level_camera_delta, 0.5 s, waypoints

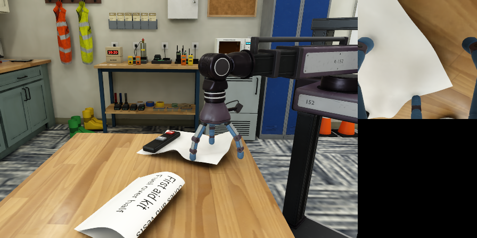R 109 331 717, 5 100 -3, 0 -3 -100, 136, tips 0 -76 147, 67 39 147, -67 36 148. Camera 1260, 0 31 95, 100 -1 0

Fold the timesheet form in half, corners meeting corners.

R500471500500500500501t500500500i501500500m500502499
